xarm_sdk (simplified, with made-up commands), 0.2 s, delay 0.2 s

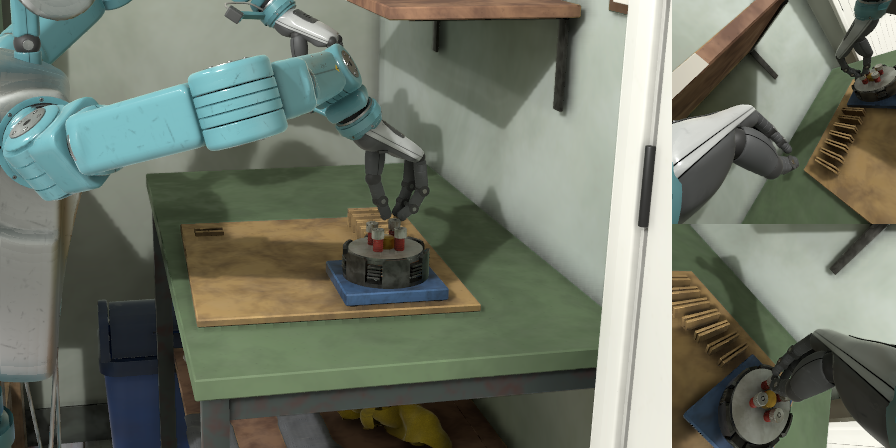R 584 -287 121, 0 0 -100, 99 -11 0, 5, tips 15 37 124, 23 56 125, 6 58 125. L 622 25 236, 13 -12 -98, -73 66 -18, 1, tips 16 -35 124, 16 -59 125, 7 -43 74. Base. Camera -153 -1614 561, 42 86 -29, 90 -44 1
right.set_servo_cartesian([583.8, -287.3, 120.8, -179.7, -0.1, 83.5])
right.set_gripper_position(45)
right.move_thumb(15.4, 36.8, 124.2)
right.move_index(23.4, 56.3, 125.1)
right.move_middle(6.1, 57.5, 125.1)
left.set_servo_cartesian([622.0, 25.1, 236.5, -169.8, 0.0, -131.9])
left.set_gripper_position(8)
left.move_thumb(15.7, -35.0, 124.2)
left.move_index(15.7, -58.6, 125.4)
left.move_middle(6.5, -43.2, 74.5)
base.move(0.0, 0.0, 0.0)

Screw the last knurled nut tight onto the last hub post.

right.set_servo_cartesian([585.5, -288.8, 120.1, -180.0, -0.4, 126.8])
right.set_gripper_position(44)
right.move_thumb(15.7, 37.1, 124.3)
right.move_middle(6.1, 58.0, 125.7)
left.set_servo_cartesian([622.5, 25.2, 235.5, -169.9, 0.0, -131.9])
left.set_gripper_position(12)
left.move_thumb(15.6, -34.4, 124.3)
left.move_index(15.6, -58.7, 125.4)
left.move_middle(6.8, -43.3, 74.0)
base.move(0.2, 0.0, 0.0)
